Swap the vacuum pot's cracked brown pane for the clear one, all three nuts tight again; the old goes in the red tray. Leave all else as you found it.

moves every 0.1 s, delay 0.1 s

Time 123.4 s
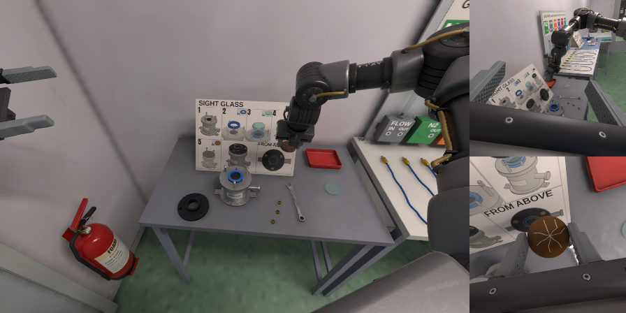C543 R559622398508590542598500481055e602535341 L418543338594496533532535412110e356582262

R559516527501503500500
R558519526500503500500
R557522526501503500500
R556526526501503500500e516525493
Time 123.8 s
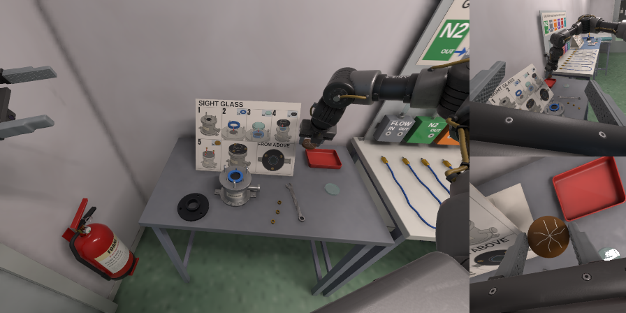C543 R582629408510590541597500477055e613544337 L418543338594496533532535412110e356582262

R553530525501503500500
R546536521500503500500
R536539517
R522535511501501500500
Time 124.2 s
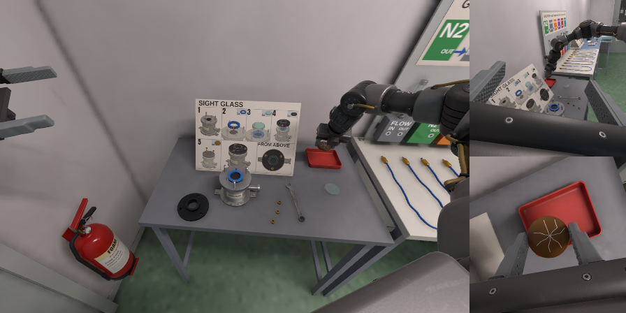C543 R600641415511591541596500473055e615554336 L418543338594496533532535412110e356582262

R509527506501501500500
R500514502
R498505500
hold
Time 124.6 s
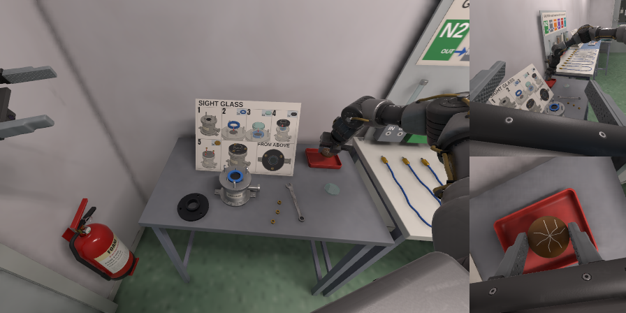C543 R604650418512590541596500473055e613558337 L418543338594496533532535412110e356582262

hold
hold
R496505500500499500500
R492511500
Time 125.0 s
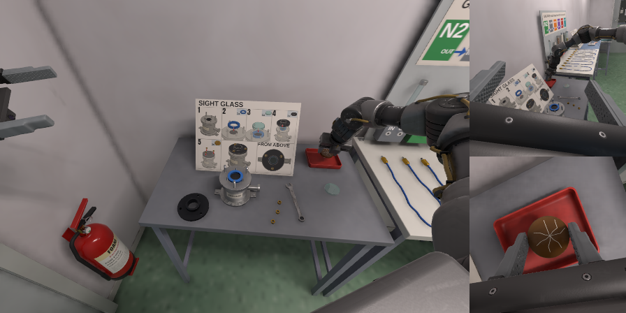C543 R603651418511590541596500473055e613558338 L418543338594496533532535412110e356582262

R492516499
R496518500
R499516500
R500512500
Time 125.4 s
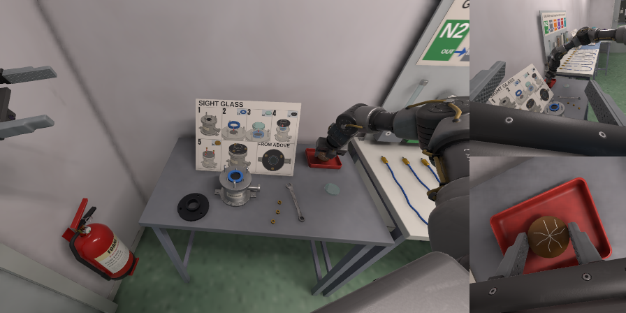C543 R602658418511590541596500473055e611562339 L418543338594496533532535412110e356582262

R500506499
R500503499500499500508
hold
hold
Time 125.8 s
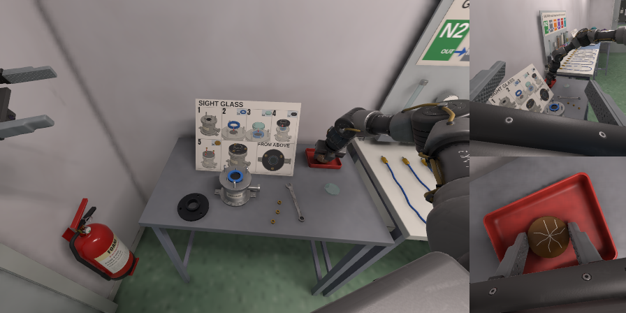C543 R602660418511590541597500474063e611563339 L418543338594496533532535412110e356582262

hold
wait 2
R500488500
R500477499
R500468494500501500500
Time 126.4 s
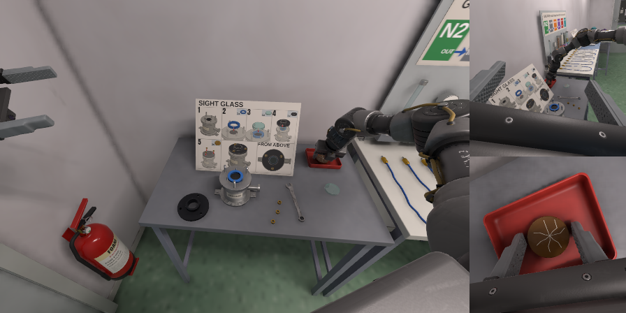C543 R601657418511590542597500474063e612561338 L418543338594496533532535412110e356582262

R501467485500502500504
R502471466500503500500e528480478
R502479447499503500508e536484470
R503490433498504500500
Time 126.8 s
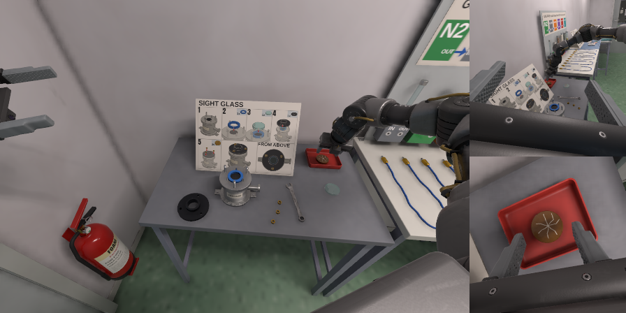C543 R602645409512590541596500472071e622554330 L418543338594496533532535412110e357582262

R503499429498505501500
R503509432498505501500
R502516440498504500500
R501521457498503500500
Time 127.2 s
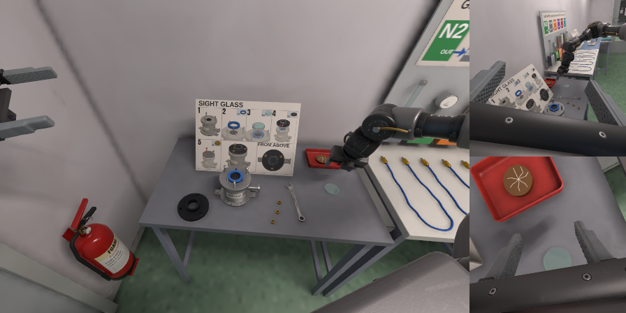C543 R603646380514591539594500465071e635556317 L418543338594496533532535412110e356582262

R501521475
R500515490
hold
R500501499
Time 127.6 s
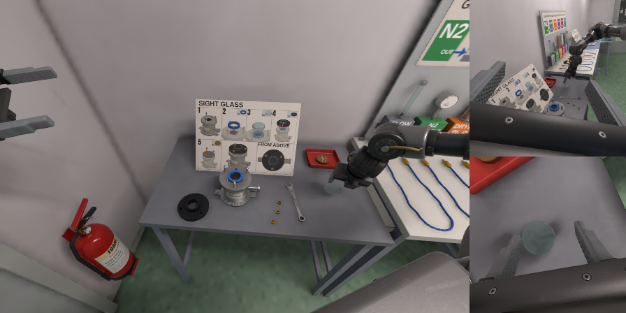C543 R603652374514591538593500464071e636558315 L418543338594496533532535412110e356582262

hold
hold
hold
R492503502500499500500
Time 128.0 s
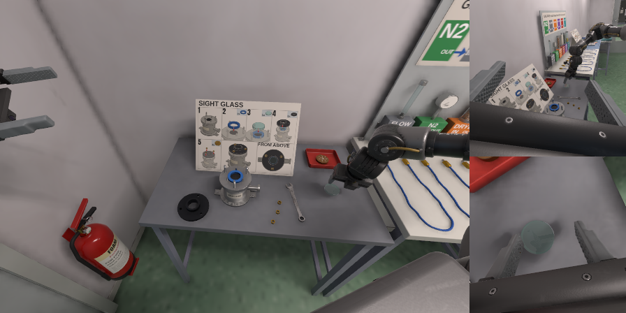C543 R603652373514591538593500464071e636558315 L418543338594496533532535412110e356582262

R485507504500498500497
R485513504500497500500
R490518503500497500500
R496519501
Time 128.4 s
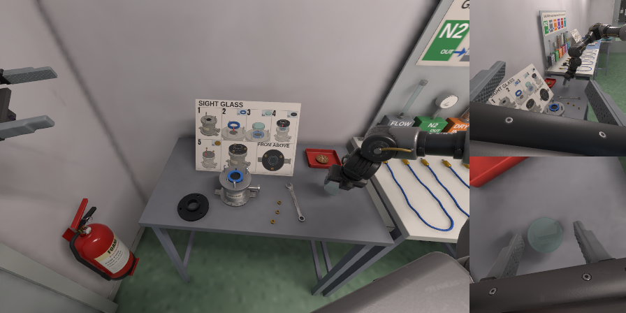C543 R598656375514592538594500467068e633559320 L418543338594496533532535412110e357582262

R499515500
R500509500
hold
R500500500
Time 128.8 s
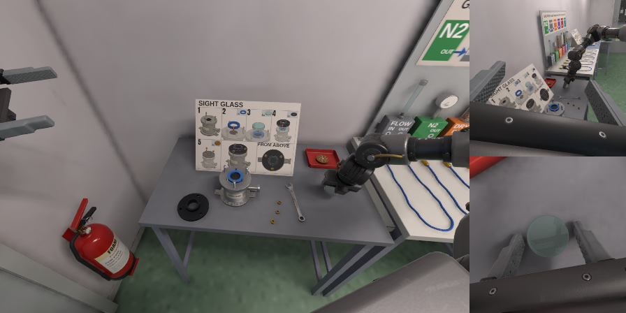C543 R598661375513592538595500468068e631561321 L418543338594496533532535412110e356582262

hold
R500499499500500500484
hold
R500500500
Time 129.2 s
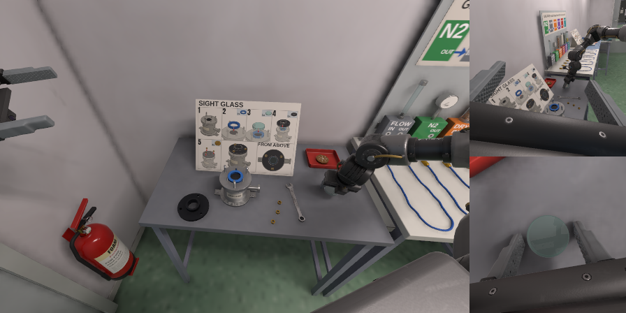C543 R598661375513592538595500468067e632561321 L418543338594496533532535412110e356582262

hold
hold
hold
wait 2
R498489500500499500500
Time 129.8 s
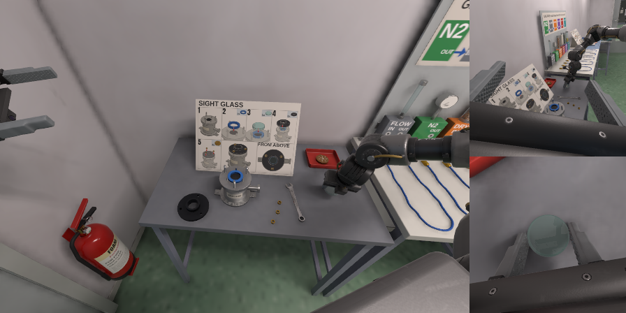C543 R598661375513592538595500468054e632561321 L418543338594496533532535412110e356582262

R494476500
R481462499500498500500
R468455498500498500500e489482513
R455454498500497500500e478478524
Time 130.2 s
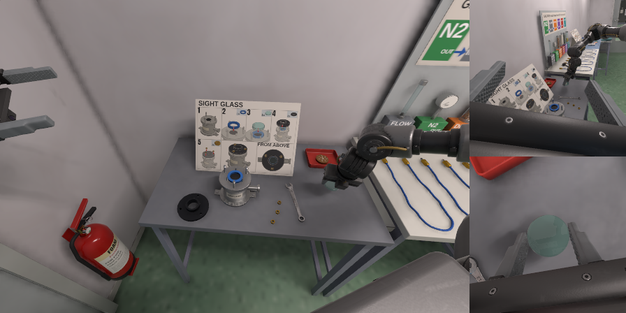C543 R591648374512592539595500470054e631557322 L418543338594496533532535412110e356582262

R447457499500496500500e468474531
R441462498500495500500
R439466497500496499500
R438470497499496499500e444466536
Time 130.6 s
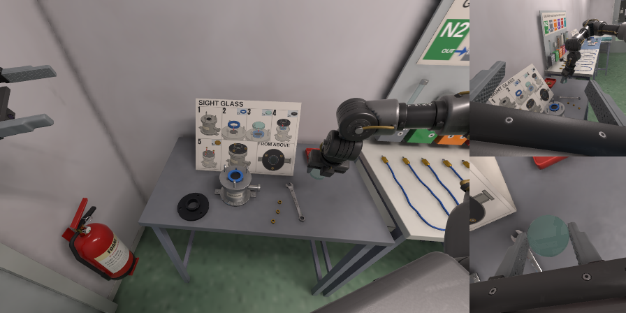C543 R570632374510591540597501475054e617546334 L418542338594496533532535412110e356581262

R436473497499495500500e438458531
R435475497500495500500e436457525
R435477496500495500500e436467520
R434479496500495500500e434471515
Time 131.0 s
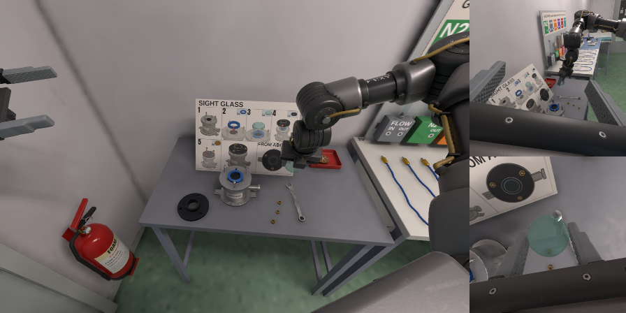C543 R545623373507591540598500482054e593531345 L418543338594496533532535412110e357582262

R434482496500496500500e432472510
R433485497500496500500e433477506
R432489497500496500500e434485503
R433497496500496500500e437496502
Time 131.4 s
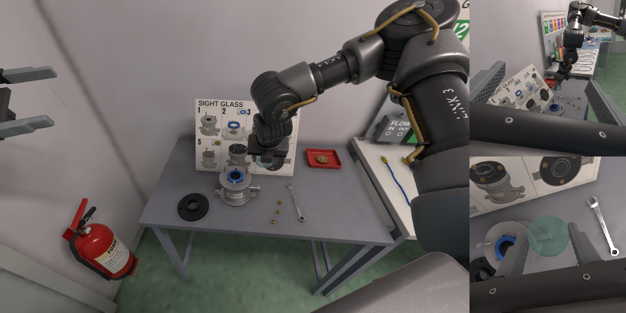C543 R515617372505591540599500488054e566523348 L418543338594496533532535412110e357582262

R439507496500497500500e442505502
R459521498e459516504
R481531500500498501500e479523506
R497531500500499501500
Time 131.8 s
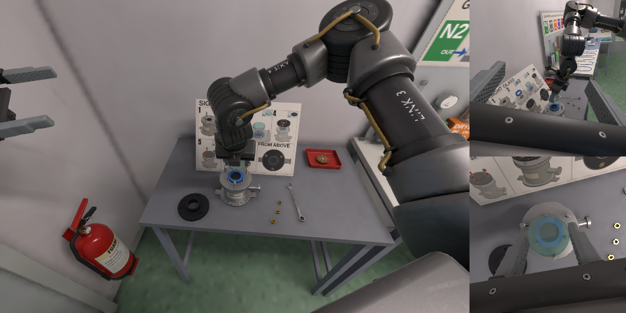C543 R501624371504591540600499490054e549528350 L418543338594496533532535412110e357582262

R502523500
R501512500
hold
hold
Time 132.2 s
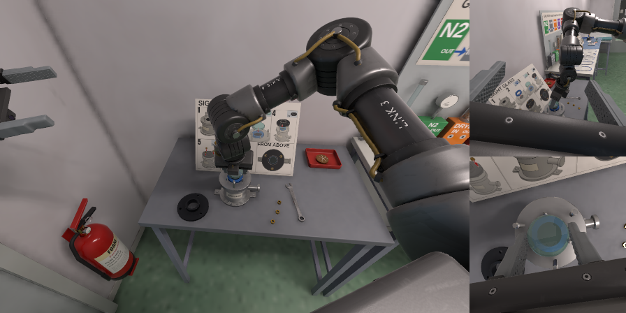C543 R500630371504591540600500491054e547532351 L418543338594496533532535412110e356582262

hold
hold
hold
R501500500
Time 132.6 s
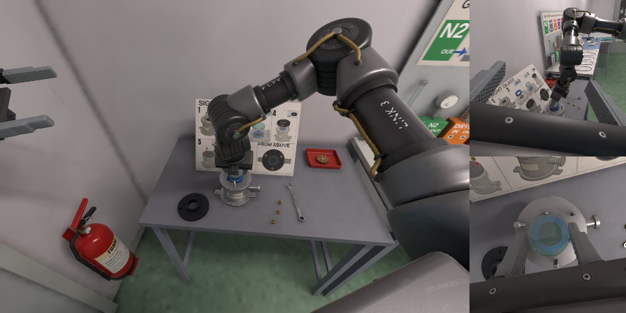C543 R501630371504591540600500491054e547532351 L418543338594496533532535412110e356582262

R500502499
R500504499
R500505500
R501504501
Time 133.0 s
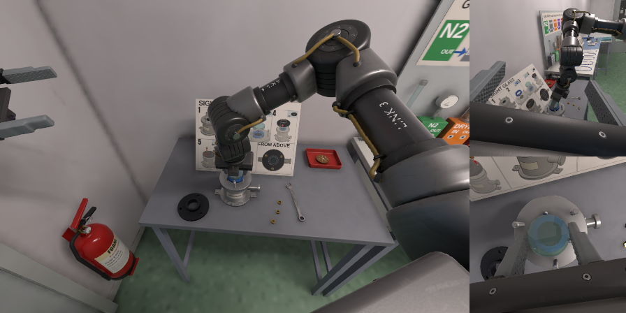C543 R501631371504591540600500491054e547533351 L418543338594496533532535412110e357582262

R500504500
R500504500
R500505499
R500505500
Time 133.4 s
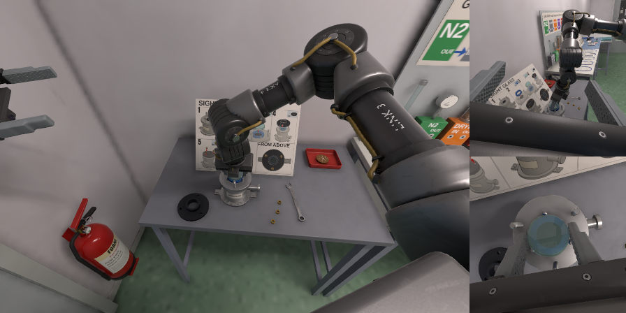C543 R501633371504591540600500491054e547535351 L418543338594496533532535412110e356582262

R500505500
R500505500
hold
R500500500
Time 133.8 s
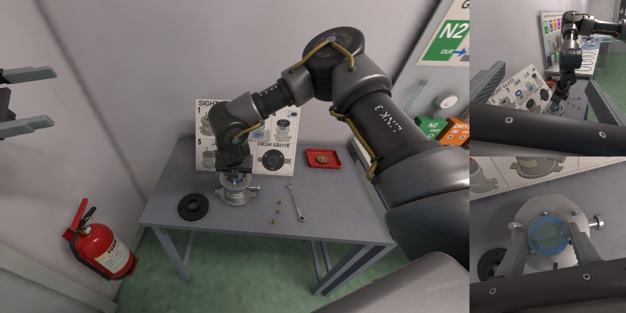C543 R501634371504591541600500491054e546536352 L418543338594496533532535412110e356582262

hold
hold
hold
hold
hold
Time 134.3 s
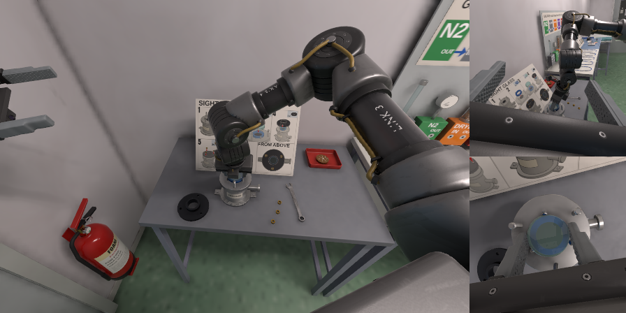C543 R501634371504591540600500491054e547536351 L418543338594496533532535412110e356582262

R501500499500500500512
hold
hold
hold
R500497500
